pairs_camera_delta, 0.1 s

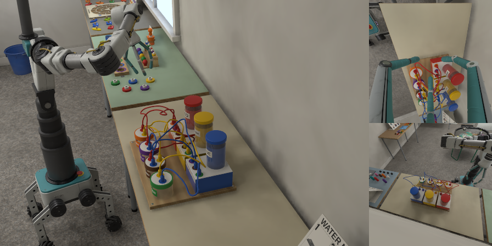R -199 -257 2062, 32 82 47, 89 -9 -45, 69, tips 0 -41 200, 35 21 200, -35 20 200. Base. Camera 1224, -3 -84 -54

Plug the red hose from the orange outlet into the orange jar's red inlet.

position x=+0 y=-1 z=+1 rotation rx=+0.2 ry=-0.2 rz=-0.6 grip=+1 thumb thumb_x=+0 thumb_y=+0 thumb_z=+0 index index_x=+0 index_y=+0 index_z=+0 middle middle_x=+0 middle_y=+0 middle_z=+0 | base forward=+0 left=+0 turn_left=+0.0
